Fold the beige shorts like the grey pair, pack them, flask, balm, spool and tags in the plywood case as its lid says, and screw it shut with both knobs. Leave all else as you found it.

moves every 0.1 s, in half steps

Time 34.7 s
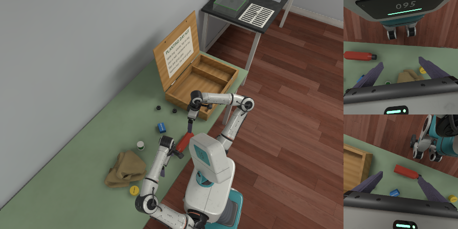C554 R536849483500600500464500407128e608800486 L495851411500600500464500407128e473797340

hold
R500498504503498501500 L489500496
R500496511510496502500 L472502490500502500500
R502494519517494504500 L451504482
R501492528522492506500 L432506475500502500500
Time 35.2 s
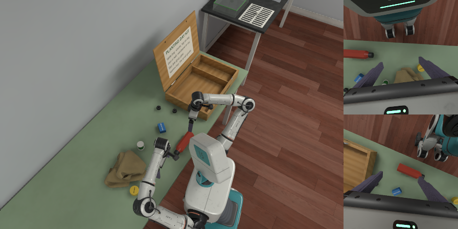C554 R536848486498600509467508406128e609801485 L487852408500600500463500407128e471799337

R503492532525490507500 L425506471500504500500
R502492534525490507500 L421506473500504500500
R502490534524490505500 L420506471498504501500e484516468
R503490532524490505500 L422506470
R503490532527488506500 L422506470501504502500
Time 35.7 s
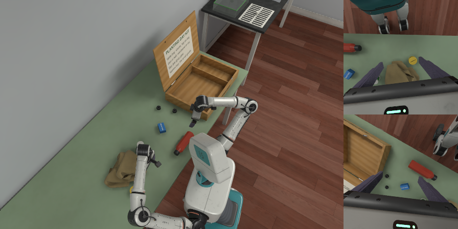C554 R536846495489594532476528407128e614804485 L465853400501600500460500409128e465805328

R501490532527490506500e522516495 L422506470
R501488532525490507500e520518496 L421506473500504500500
R503488532525490507500 L421506473498504501500e494510485
R503490532525490507500 L422506470499504503500e503496486
R503488532527490506500 L422504470e500500489
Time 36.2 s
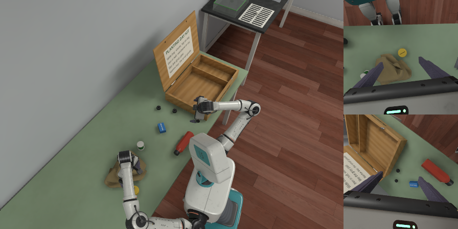C554 R537843503480584550482547414128e620810485 L445855393500600500456500410128e462808323

R500488526522492506500 L432504475501502502500e494508496
R500492520517494504500 L449506483e495508498
R501496513509496501500 L469504489
R502498504504498500500 L489500496
hold
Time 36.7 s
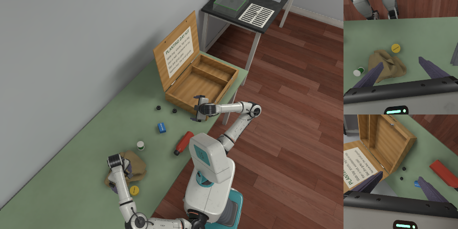C554 R537841508474576560485558420128e622815486 L433856388500600500455500411128e461810322

R500500500
hold
hold
R483504492494502501500 L493500494500502500500
R465510485488506498492 L487500486502502499500
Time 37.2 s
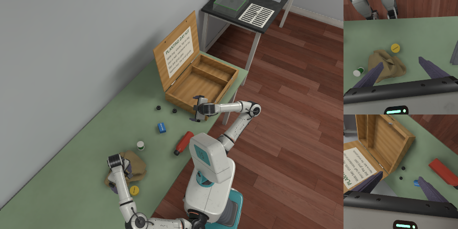C554 R535842507475578558483556419128e621814486 L432856387500600500454500411128e461810322

R446516475484510498500 L481502476503502497500
R432518468480512500487 L476504469505502496500
R424518465480512500500e421434499 L474502470506502498500
R423518463480512500482e413452511 L474502470506502498500
R424520465478512501500e411470521 L476502469505502496500
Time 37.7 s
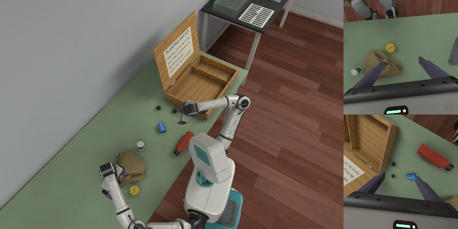C554 R515847498483587546474541412110e601796485 L426856379503600505453506412128e460813315

R424520465477512501495e410482523 L475502467505502496500
R424518465478512501500e409490522 L475502467506504498500
R424518465478512501495e410498519 L475502467504504498500
R424522465478514501500e414506517 L476502469504502498500
R427526466478512501495e418506511 L476502469505502496500
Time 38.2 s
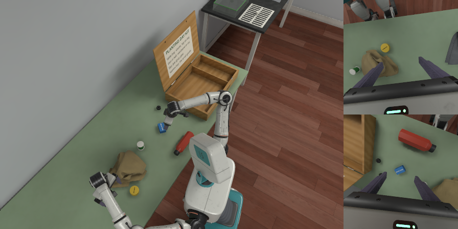C554 R494853488489595528463522410095e576793490 L419857370506599510451511414128e460816310

R429530467482510499500e421510510 L473502468505502496500
R430536469487508499496e420520512 L473502468506502498500
R432542473488508498500e420532512 L476502469504502498500
R434544474488508497495e421536510 L476500469504502498500
R434544474486508497500e423540509 L475502467506502498500
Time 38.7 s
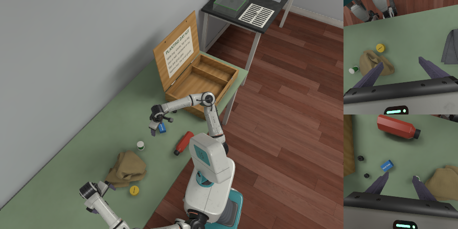C554 R475864479495599516455512411086e552799493 L412857361509599515449517416128e459818307

R434544472487508499496e428534498 L475502467506502498500
R434546472488508498500e431534491 L474502470503502497500
R435544471488506498495e423566503 L475502472503504497500e491520510
R444538476488506498500e425604519 L482502479504502498500e485536506
R466528486491506499500e449594518 L492502486e487532501
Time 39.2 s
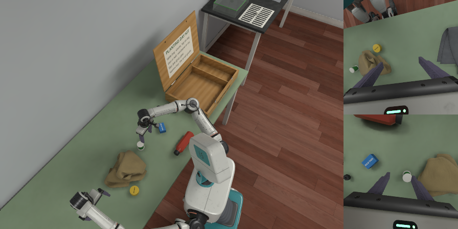C554 R458875472498600505449503414077e531816494 L406858354512598519448522418128e457823308

R488512497e480546509
hold
R502500499 L500500500
hold
hold
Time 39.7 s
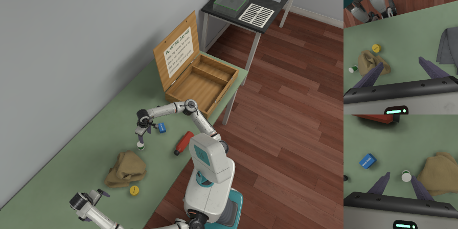C554 R458876472498600504449502414077e529822495 L405858353512598518448522417128e457825308

R496506500504498505497
R490514498507498510500e511492504
R485520496507498517500e518488507
R481524495509496522500e524486509
R479528496512494523500e523484508
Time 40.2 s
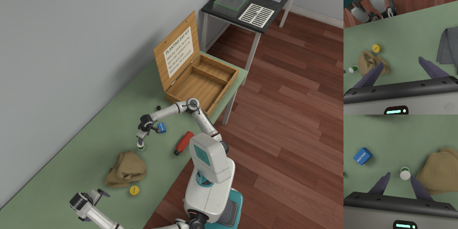C554 R454881471483598511451502413074e532820496 L406858353512598518448522417128e457825308

R478528494513494525500e519482505
R480530493511496526500e517486504
R481532495510496524500e513496505
R481534497508496518500
R484540498506496513500
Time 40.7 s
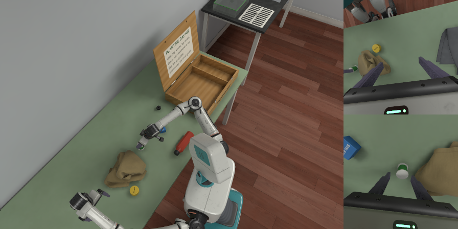C554 R448890470463591519454500411074e536818497 L406858353512598518448522417128e457825308

R485548500e488508498
R487550501501500502500e486502493
R491542504e486504493
R493530503
R496516502
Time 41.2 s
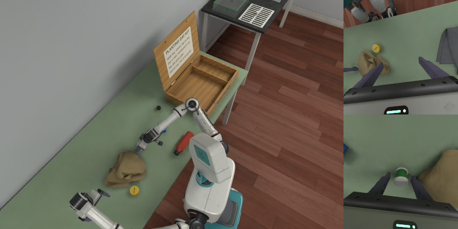C554 R446901470461590520454500411074e532820496 L406858353512598518448522417128e457825308

hold
hold
R500500500500500500493
hold
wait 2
R500500500500500500493
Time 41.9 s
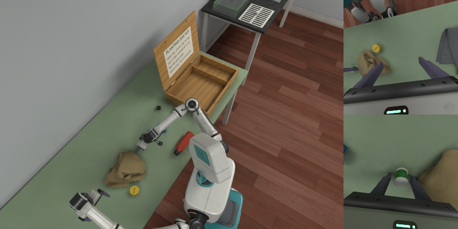C554 R446901470461590520454500411060e532820496 L406858353512598518448522417128e457825308

hold
R500500500500500500493
hold
R500498500500500500493
hold
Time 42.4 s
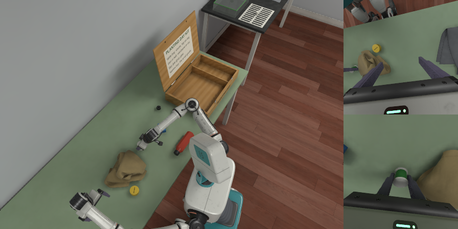C554 R446901470461590520454500411047e532820496 L406858353512598518448522417128e457825308

R500500500500500500493
hold
hold
hold
R509484501
R519466503
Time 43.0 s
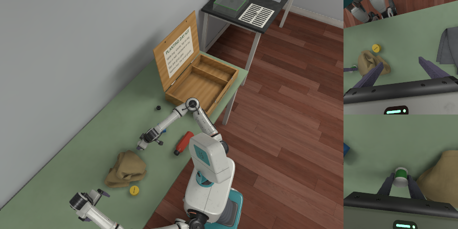C554 R446900470461590520454500411047e533819497 L405858353512598518448522417128e457825308

R530450509
R539444516
R546452522
R552464530e559502527
R558480538500502500500
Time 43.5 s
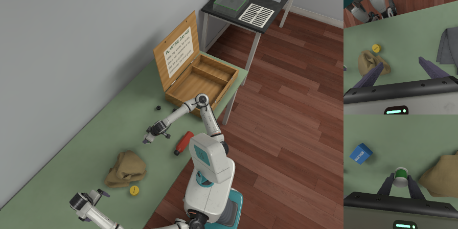C554 R459887476461590520454500411047e547816502 L406858353512598518448522417128e457825308

R561492546500504500500
R563498549
R563502551499504498500
R565502550
R565502550502504499500e574546520
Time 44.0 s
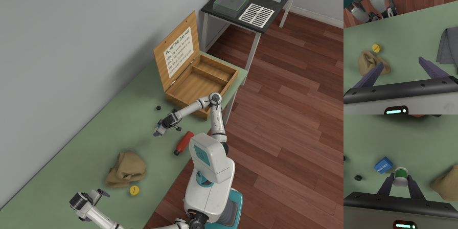C554 R477886490461590521452499412047e568822509 L406858353512598518448522417128e457825308

R565500550502504499500
R566502552499504498500
R564502553
R563502551502504499500
R565502550
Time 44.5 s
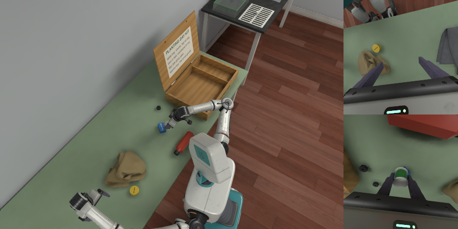C554 R495887505462590522449500414047e590839512 L406858353512598518448522417128e457825308

R565502550499504498500
R565502550499504498500
R563502549502504499500
R557512547502504499500
R549524542e535548476
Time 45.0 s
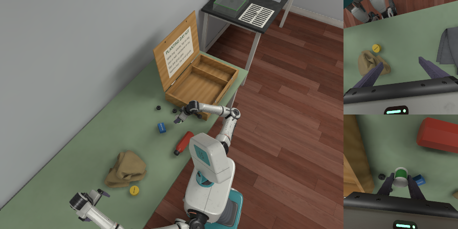C554 R512889518463590523447499415047e604860506 L406858353512598518448522417128e457825308

R537538534
R526550526
R515550515
R508540508
R503522503
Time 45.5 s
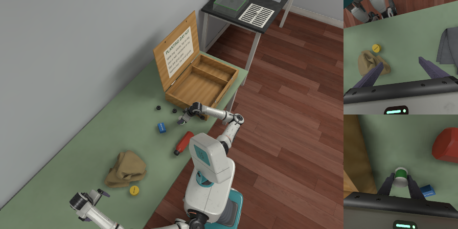C554 R518901523463590523447500415047e611869501 L406858353512598518448522417128e457825308

R500506500500502500500
hold
hold
R500500500500500500533
hold
hold
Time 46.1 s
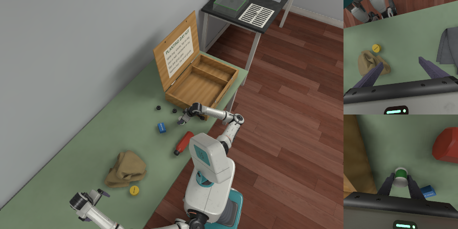C554 R517901523463590524446500416047e611869500 L406858353512598518448522417128e457825308

hold
hold
hold
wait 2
R502482499
R506462498
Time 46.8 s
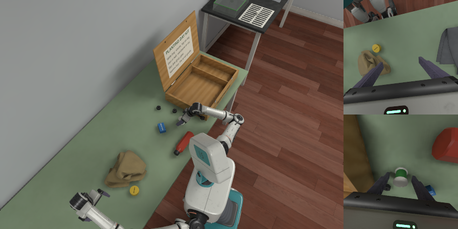C554 R518900523463590524446500416080e611869501 L406858353512598518448522417128e457825308

R509442492
R512428486500500500504
R514424481
R514426477499500498508
R517428473
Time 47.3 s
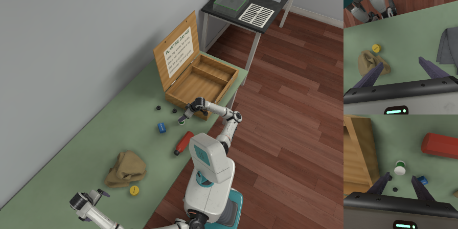C554 R521881519463590524446500416080e607864504 L406858353512598518448522417128e457825308

R516430471500500500510
R513444475
R509460481
R505480491
hold
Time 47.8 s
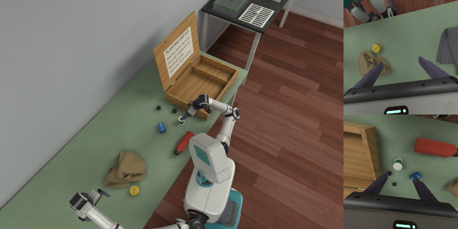C554 R524867513463590524446500416090e603858507 L406858353512598518448522417128e457825308

hold
hold
hold
R500496500 L500496500
R500488500e502484499 L500486500e500488500
R500474500e504470498 L500474500e499474498
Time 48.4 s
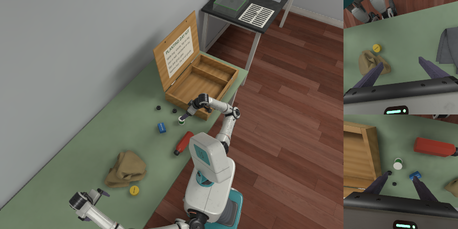C554 R524865513464590524446500416090e603856507 L406855353512598518448522417128e457824308

R499462498e502460499 L500464500e499462498
R500454500e498454501 L500454500e501456502
R500448500e496452502 L500448500e501452506
R500450500e496452502 L500450500e502454504
R500458500e500456500 L500456500e500458500
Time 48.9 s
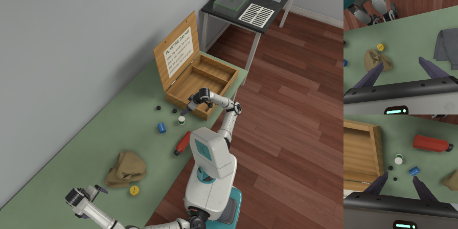C554 R524853513463590524446500416090e603844507 L406844353512598518448522417128e457811309

R500458500e500458500 L500458500e500458500
R500458500e500460500 L500460500e500458500
R500462500e500460500 L500462500e500460500
R500464500e500464500 L500462500e500464500
R500466500e500466500 L500464500e499464498
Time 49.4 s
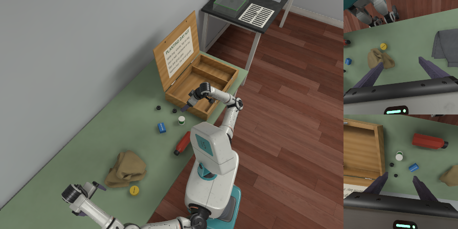C554 R524842513464590524446500416090e603832508 L406832353512598518448522417128e457800309

R500464500e502464499 L500464500e499462498
R500460500e502460499 L500462500e500460500
R500464500e502464499 L500466500e499464498
R500478500e503472497 L500476500e499472492
R498490501
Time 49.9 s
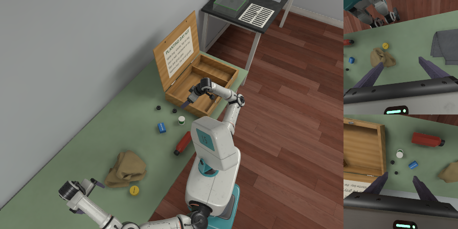C554 R524832513463590524446500416090e603823507 L406823353511598518448522417128e457790308

hold
R500500500
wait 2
L500498500
R500500500
R501502502498502501500
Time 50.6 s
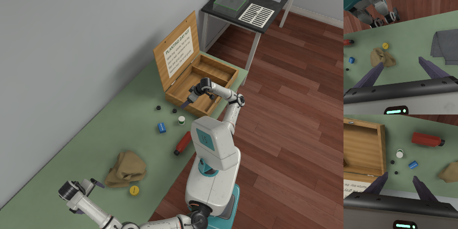C554 R524832513463590524446500416090e603822507 L406823353512598518448522417128e457790308

R502508504494506501500
R502512506490510502500
R502516506488514503500
R503520507486516504500e498522496
R501524508484520503500e495526498
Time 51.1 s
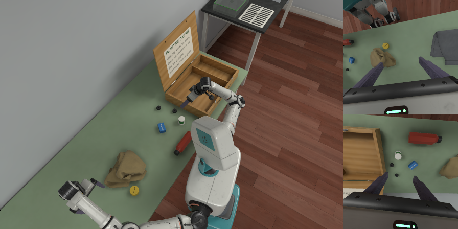C554 R525836515464591519437491422090e604826506 L406823353512598518448522417128e457790308

R499528509479522502500e497526497
R499534507477524503500e496528495
R498538505476528504500e495534493
R493542503473528503500e489536494
R488548498470530500500e487538495
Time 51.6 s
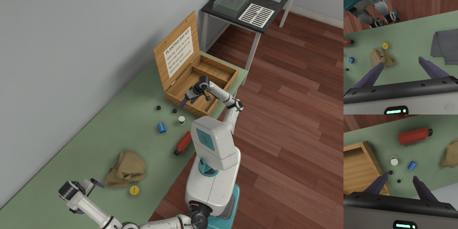C554 R524846516464593506421474444090e602835505 L406823353512598518448522417128e457790308

R483554492469530498500e480542493
R477556488469530498500e475546493
R471558482466532497500e470548491
R465560474463530494500e464548492
R456558464465528493500e457546490
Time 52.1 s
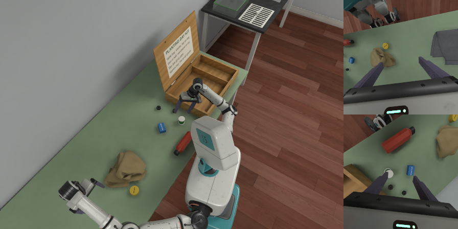C554 R517862512467593485409464481090e595847503 L406823353512598518448522417128e457790308

R446558456466524491500e448546490
R435554441466516491500e439544489
R422546425465506495500e433542485
R410534406465496500500e425540482
R403522389466488502500
